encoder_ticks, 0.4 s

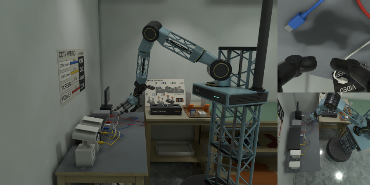R joints 27 57 -27 112 -46 -17 -9, 514 -546 58, 24 -39 -89, 93 34 10, 21, tips 0 -24 158, 30 124 157, 0 21 160, -30 125 157. Torso joints 608. Camera 1002 1164 611, -31 -93 -21, -95 32 1
2353,2693,1746,3325,1526,1849,1951,21,0,-24,158,30,124,157,0,21,160,-30,125,157,608

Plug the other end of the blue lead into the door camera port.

2246,2703,1707,3361,1758,1976,2093,21,0,-23,158,30,124,158,0,21,160,-30,124,157,608
